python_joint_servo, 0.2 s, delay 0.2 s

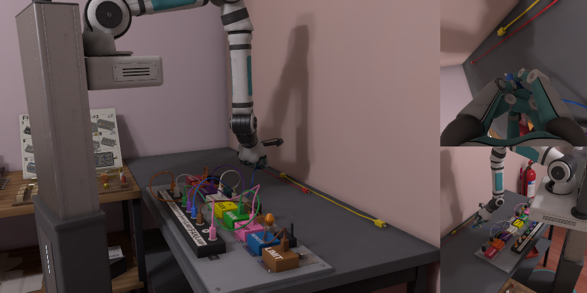R joints 13 70 110 -52 -44 -138, 576 21 85, 55 44 -72, -83 19 -52, 15, tips 0 11 131, 13 -5 146, -14 -19 85, -8 9 145, 15 8 111. Torso joints 937. Base. Camera -326 -1103 445, 54 82 -19, 83 -56 -4
arm.servo_j([0.232, 1.216, 1.915, -0.915, -0.769, -2.402])
arm.gripper.move(0.015)
arm.move_thumb(0.000, 0.011, 0.131)
arm.move_index(0.013, -0.005, 0.146)
arm.move_middle(-0.014, -0.019, 0.085)
arm.move_ring(-0.008, 0.009, 0.145)
arm.move_little(0.015, 0.008, 0.111)
torso.move(0.937)
base.move(0.000, 0.000, 0.000)

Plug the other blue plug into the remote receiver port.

arm.servo_j([0.397, 1.055, 2.078, -0.976, -0.786, -1.987])
arm.gripper.move(0.012)
arm.move_thumb(0.000, 0.018, 0.123)
arm.move_index(0.004, 0.000, 0.140)
arm.move_middle(-0.013, -0.017, 0.093)
arm.move_ring(0.000, 0.002, 0.140)
arm.move_little(0.019, 0.006, 0.103)
